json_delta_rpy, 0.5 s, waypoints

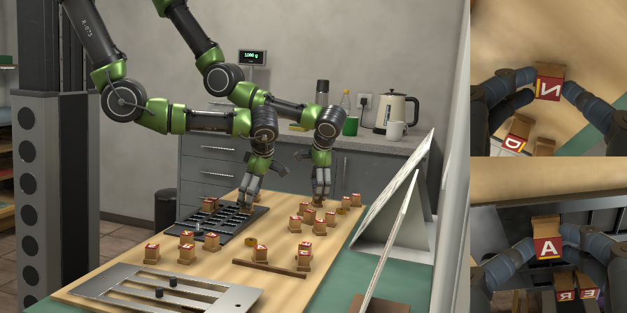R 473 68 56, -22 -6 -97, 2 -100 5, 19, tips 0 -19 145, 12 17 146, -12 17 147. L 614 284 49, 2 -3 -100, -51 86 -3, 23, tips 0 20 146, 12 -19 147, -12 -21 147. Base. Camera 937 -1173 442, -37 91 -19, 92 39 5

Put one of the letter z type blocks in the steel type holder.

{"right": {"position": {"x": -0.1, "y": 0.0, "z": -4.4}, "grip": 0.03, "thumb": {"thumb_x": 0.0, "thumb_y": 11.5, "thumb_z": -4.2}, "index": {"index_x": 0.0, "index_y": -10.0, "index_z": -3.1}, "middle": {"middle_x": 0.0, "middle_y": -11.0, "middle_z": -3.8}}, "left": {"position": {"x": 0.1, "y": 0.2, "z": -0.5}, "grip": 0.04, "thumb": {"thumb_x": 0.0, "thumb_y": -13.3, "thumb_z": -4.7}, "index": {"index_x": 0.0, "index_y": 10.0, "index_z": -3.6}, "middle": {"middle_x": 0.0, "middle_y": 8.9, "middle_z": -2.7}}, "base": {"forward": 0.1, "left": 0.0, "turn_left": 0.0}}
